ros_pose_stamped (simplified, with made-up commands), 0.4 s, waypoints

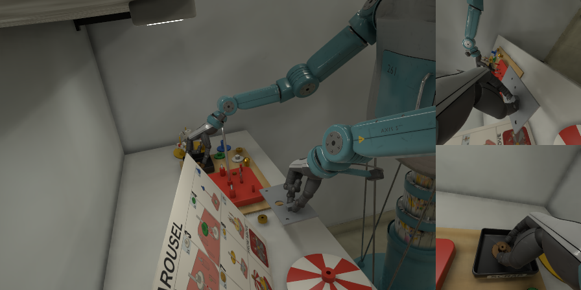R 676 -250 839, 14 44 -88, 95 -31 0, 16, tips 15 24 124, 15 68 125, 7 43 71. L 457 143 902, 37 5 -93, -12 99 0, 3, tips 16 -34 124, 16 -59 125, 6 -45 63. Base. Camera 624 678 1338, -3 -90 -44, -99 9 -13
right_pose: {position: {x: 0.6759, y: -0.2498, z: 0.8390}, orientation: {x: -0.784, y: -0.572, z: -0.195, w: 0.141}}
right_gripper: {position: 0.0163}
right_thumb: {thumb_x: 0.0146, thumb_y: 0.0243, thumb_z: 0.1240}
right_index: {index_x: 0.0147, index_y: 0.0679, index_z: 0.1252}
right_middle: {middle_x: 0.0065, middle_y: 0.0433, middle_z: 0.0712}
left_pose: {position: {x: 0.4569, y: 0.1433, z: 0.9019}, orientation: {x: -0.061, y: 0.980, z: 0.012, w: 0.190}}
left_gripper: {position: 0.0028}
left_thumb: {thumb_x: 0.0161, thumb_y: -0.0343, thumb_z: 0.1238}
left_index: {index_x: 0.0160, index_y: -0.0589, index_z: 0.1250}
left_middle: {middle_x: 0.0065, middle_y: -0.0453, middle_z: 0.0625}
base: {forward: 0.0000, left: 0.0000, turn_left: 0.000}

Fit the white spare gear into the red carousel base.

right_pose: {position: {x: 0.6342, y: -0.2690, z: 0.8820}, orientation: {x: -0.784, y: -0.572, z: -0.195, w: 0.141}}
right_gripper: {position: 0.0128}
right_thumb: {thumb_x: 0.0149, thumb_y: 0.0266, thumb_z: 0.1241}
right_index: {index_x: 0.0147, index_y: 0.0669, index_z: 0.1252}
right_middle: {middle_x: 0.0065, middle_y: 0.0432, middle_z: 0.0738}
left_pose: {position: {x: 0.4567, y: 0.1431, z: 0.9023}, orientation: {x: -0.061, y: 0.980, z: 0.012, w: 0.191}}
left_gripper: {position: 0.0000}
left_thumb: {thumb_x: 0.0173, thumb_y: -0.0410, thumb_z: 0.1219}
left_index: {index_x: 0.0169, index_y: -0.0526, index_z: 0.1230}
left_middle: {middle_x: 0.0064, middle_y: -0.0448, middle_z: 0.0632}
base: {forward: 0.0000, left: 0.0001, turn_left: 0.000}
